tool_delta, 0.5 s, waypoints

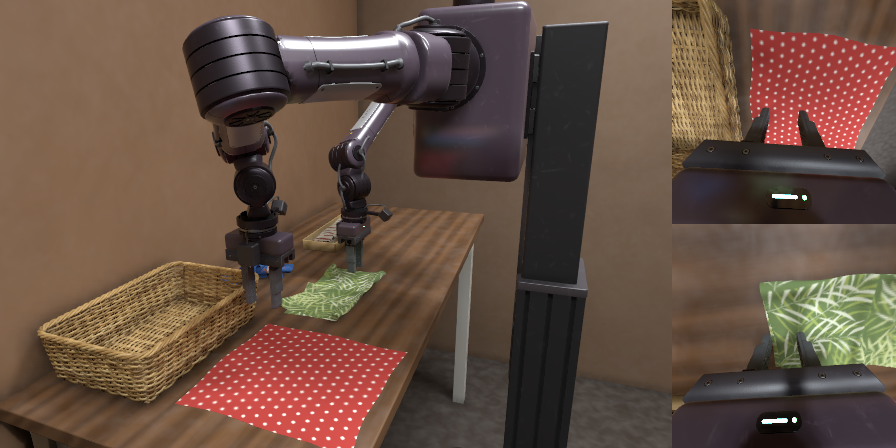R 37 464 1178, 0 100 -2, -41 -2 -91, 36. L -138 367 783, 0 100 0, 92 0 -40, 41. Base. Camera 489, -1 29 96, 100 3 0

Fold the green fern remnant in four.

R500500513500500500500 L500500500 B500500500
